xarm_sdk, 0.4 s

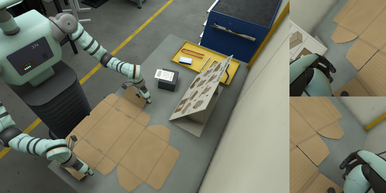R 575 -179 882, -17 -2 -99, 98 10 -17, 29, tips 13 11 91, 13 68 91, 5 36 63. L 536 292 883, -17 -1 -99, -98 -6 17, 30, tips 13 -10 91, 13 -68 92, 5 -37 62. Base. Camera 926 -173 1773, -36 45 -81, 77 64 1
right.set_servo_cartesian([574.6, -179.1, 881.9, -170.2, -0.1, 95.7])
right.set_gripper_position(307)
right.move_thumb(13.3, 10.6, 90.5)
right.move_index(12.9, 68.5, 91.2)
right.move_middle(5.4, 36.2, 62.5)
left.set_servo_cartesian([536.5, 291.8, 883.0, 170.1, 0.1, -86.3])
left.set_gripper_position(313)
left.move_thumb(13.4, -10.3, 90.6)
left.move_index(12.9, -68.4, 91.5)
left.move_middle(5.4, -36.8, 62.4)
base.move(0.0, 0.0, 0.0)

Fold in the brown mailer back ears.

right.set_servo_cartesian([586.8, -157.7, 843.0, -170.8, 0.0, 94.9])
right.set_gripper_position(305)
right.move_thumb(13.2, 10.3, 90.3)
right.move_index(13.0, 68.6, 91.2)
right.move_middle(5.4, 36.2, 62.6)
left.set_servo_cartesian([551.1, 272.3, 844.1, 171.0, 0.2, -85.6])
left.set_gripper_position(309)
left.move_thumb(13.1, -9.3, 91.1)
left.move_index(12.9, -68.6, 91.5)
left.move_middle(5.4, -36.8, 62.9)
